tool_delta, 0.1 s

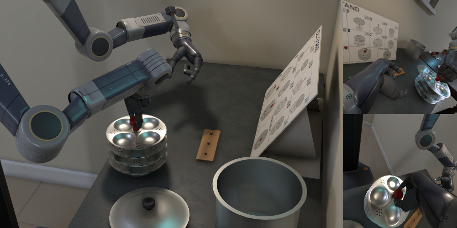R -116 728 1071, 0 100 -1, -41 1 91, 14, tips 14 27 124, 15 67 125, 6 45 63, -10 42 56, -22 42 51. L 6 721 1285, -43 50 -75, -87 0 49, 33, tips 15 -14 124, 15 -80 125, 7 -44 74, -10 -40 66, -21 -39 60. Base. Camera 884, -1 55 83, 100 3 0

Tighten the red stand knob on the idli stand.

R500500503500500552486t502517496i502486496m500500500r500500501l500500500 L500500500500500500501t500500500m500500500r500500500l500500500 B500500500
